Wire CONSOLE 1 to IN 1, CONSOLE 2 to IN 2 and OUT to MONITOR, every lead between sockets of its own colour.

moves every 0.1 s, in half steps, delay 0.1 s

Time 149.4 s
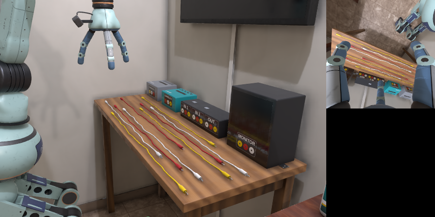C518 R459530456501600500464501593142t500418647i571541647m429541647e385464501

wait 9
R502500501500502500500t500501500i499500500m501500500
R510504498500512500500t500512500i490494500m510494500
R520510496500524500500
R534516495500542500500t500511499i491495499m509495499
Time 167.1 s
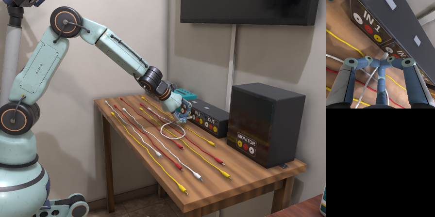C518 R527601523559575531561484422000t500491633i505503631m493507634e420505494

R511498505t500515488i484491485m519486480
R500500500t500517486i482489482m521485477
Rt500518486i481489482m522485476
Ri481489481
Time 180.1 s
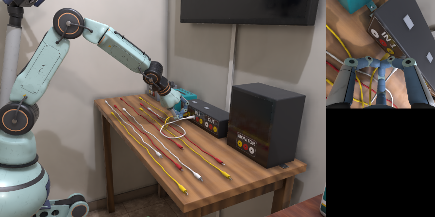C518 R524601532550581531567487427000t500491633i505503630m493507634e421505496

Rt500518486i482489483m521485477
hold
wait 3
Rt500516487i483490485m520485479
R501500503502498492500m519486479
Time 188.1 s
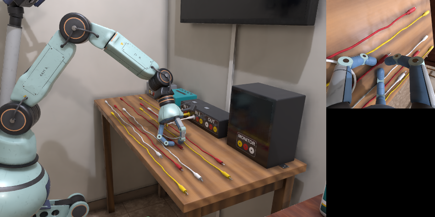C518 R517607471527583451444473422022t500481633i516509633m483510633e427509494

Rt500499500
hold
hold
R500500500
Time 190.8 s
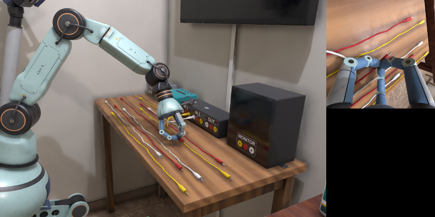C518 R517600472534584458454475415001t500490633i505503630m492506634e421505492

R501446512512444490500t500510493i490495493m514491488
R503450517513444493500t500511492
R503456524513446493500i489494492m515490487
R504468536513446493500t500512491i488494491m516490486
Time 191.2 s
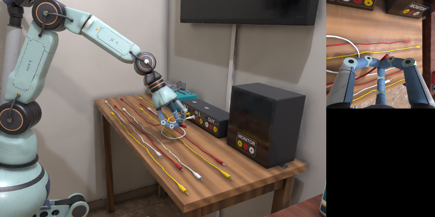C518 R518589475552584483491485401001t500490633i505502630m492506634e408498489

R506484555512444495500i488493491m516489485
R507496575513444496500t500513490i487493490m517489484
R508514596514442498500
R509528612516442499500t500514489i486492488m518488482
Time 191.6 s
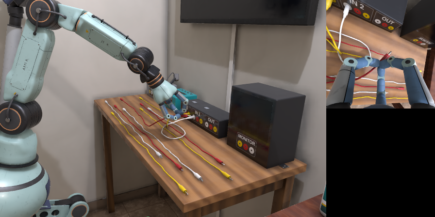C518 R519584487557581512530493405000t500490633i505502630m493506634e405497488

R514540606513452500500
R518546590511462501500t500515488i485492487m519487481
R521550560508476502500
R522548531504490500500t500516488i484491486m520487480
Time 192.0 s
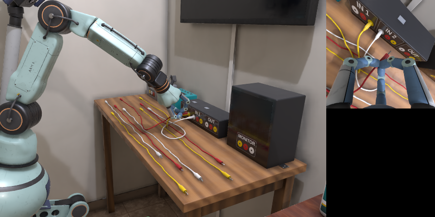C518 R522592509548579538561500421000t500490633i505502630m493506634e415501489

R521540517i483491485m520486479
R518526513t500514490i485492488m518487482
R512514508t500514489
R505508503
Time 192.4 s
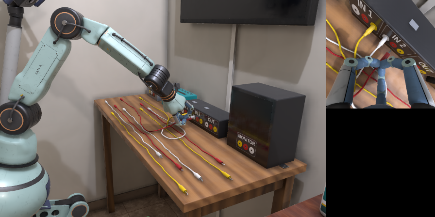C518 R526600514547578541564502424000t500491633i505503630m493506634e423506490

hold
hold
hold
R502500501499498502500
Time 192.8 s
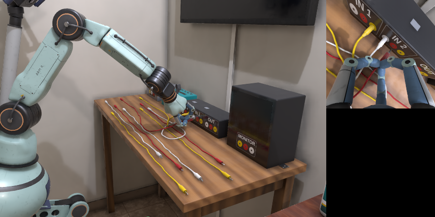C518 R527601514547578541564502423000t500491633i505503630m493506634e424507490

R505500503498496504500
R509500505497496505500
R511500505499494506500
R511500505497494505500
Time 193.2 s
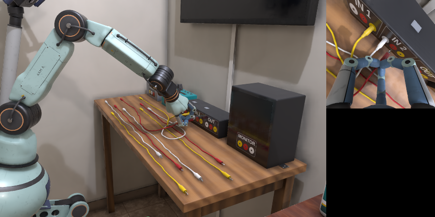C518 R528601515543580541566503425000t500491633i505503630m493506634e426508490

R510500503
R509500505
R509500505
R509500505
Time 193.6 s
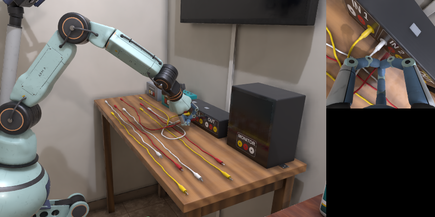C518 R530601516541581541568503427000t500491633i505503630m493506634e428509490

R511500505
R511500505t500516488i483490485m520486479
R498500499t500517486i481489482m522485476
hold
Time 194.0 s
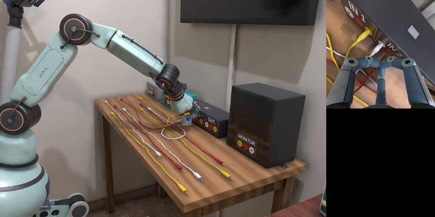C518 R532601517541582541568503427000t500491633i505503630m493506634e429510490

Rt500518485m522484475
hold
hold
hold
Rt500515488i483491485m519486480
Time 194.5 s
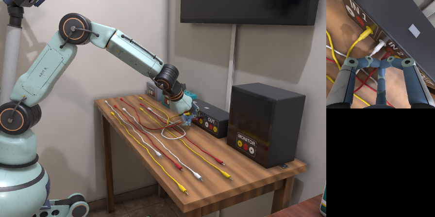C518 R531601516541581541568503427000t500492633i505503631m493506634e429510490

R502500501502500496500i483490484m520486479
R503500504505500489500i482490484
R504500504506500483500t500517486i481489481m522485476
R507500504505500480500t500519484i479488478m524484472
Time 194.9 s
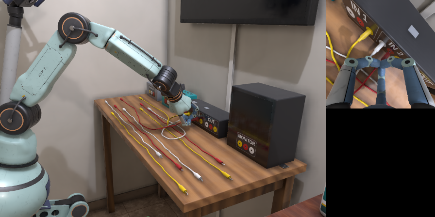C518 R531601516545578543568501427000t500491633i505503631m493506634e428509490

R508502502505500480500t500521482i477487475m526483469
R509502505507500481500t500521481i477487474m527482468
R513502506505500487500
R516500508
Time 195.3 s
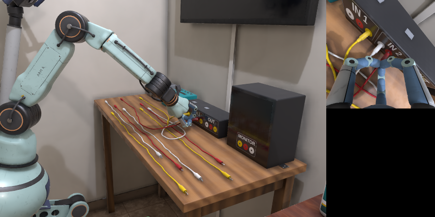C518 R532601517555570547568496427000t500492633i505503631m493506634e427508490

R520502510
R520504510
R521502511501500498500
R502502501500500500500
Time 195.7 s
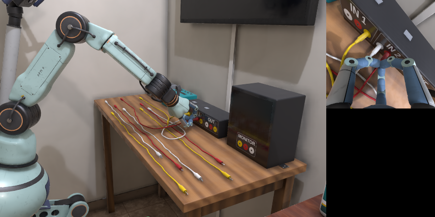C518 R533601517556569547568495427000t500491633i505502631m493506634e427509490

R502500501
hold
R504500502
hold
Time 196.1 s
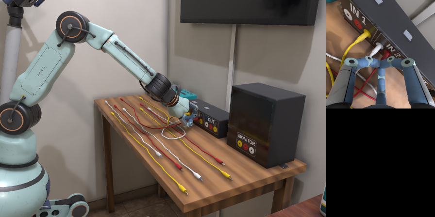C518 R533601517556569546568495427000t500491633i505502631m493506634e427508490

hold
R500500500
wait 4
R502500501t500517485i480489479m523485474
R502500501501500498500t500505493i494497492m509492488
Rt500493499i508505500m495501497
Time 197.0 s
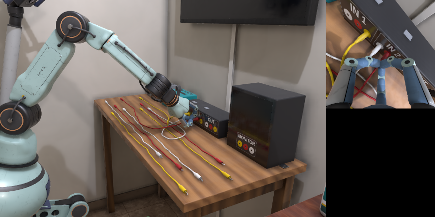C518 R533601517556569547568495427000t500491633i505502631m493506634e427508490

Rt500490500i512507502m490503499
Rt500489502m489504500
Rt500493501m492504501
Rt500498500m497502500
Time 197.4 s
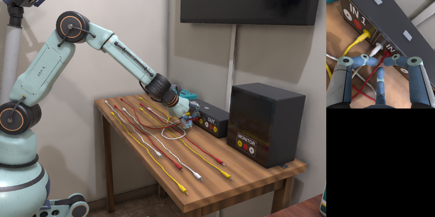C518 R533600517556568547568494427020t500481633i515508632m484509632e427508490

Ri501501500
R496500498m501500500
R489500495
R484494492
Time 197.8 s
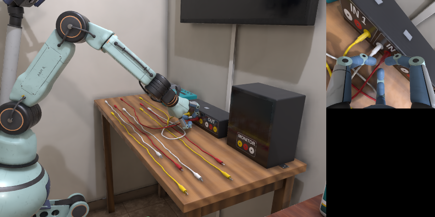C518 R532600517556568547568495427022t500481632i516509633m483510632e427508490

R479486489
R475470487
R470456485
R478452464497514505500
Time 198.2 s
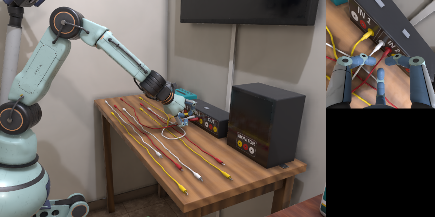C518 R528596514556568547568494427022t500481632i517510633m483510632e422505489

R495464439491532513500
R514480424488546519500
R527494420487552522500
R532502418485554521500
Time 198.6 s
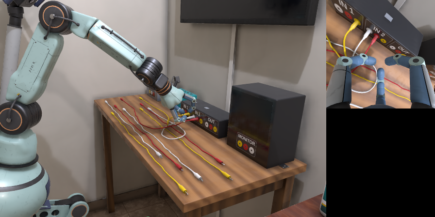C518 R527590501558576528548496412022t500481632i516510633m484510632e415501489

R535504417484556519500
R536506415485558517500
R537508413485558512500
R536510411484560510500
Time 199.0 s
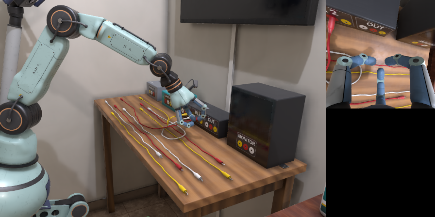C518 R534591481551586497509491401022t500481632i516510633m484510632e421504488

R534510410483562507500
R534510410484562505500
R535512412483560503500
R533522416484556501500
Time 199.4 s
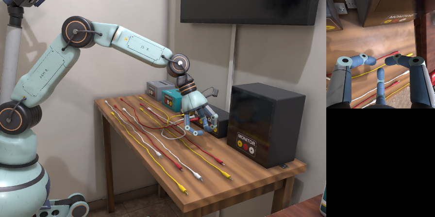C518 R541592461539586467467480408022t500481632i516510633m484510632e432512487

R529536425486550502500
R519542449490534502500
R509542478494516499500
R501528494
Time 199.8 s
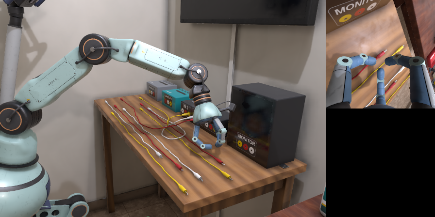C518 R546599447525583450441473424022t500481632i517510633m484510632e446526484

hold
hold
hold
R502502501
R501506498
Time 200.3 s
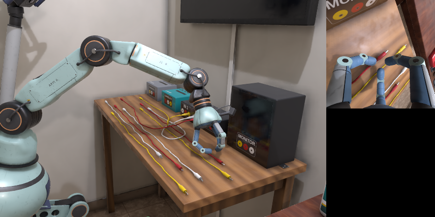C518 R546602447525583449440472425022t500481632i517510633m484510632e447527484

R503508495
R501508494502500501500
R503510495
R503510495
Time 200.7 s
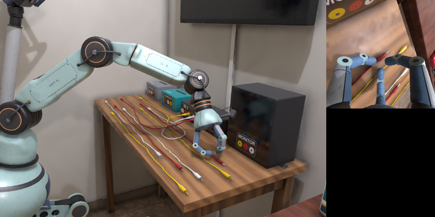C518 R546604446525583450440472425022t500481632i517510633m484510632e448528484

R502510496499500502500
R499510497
R501510498
R501510498
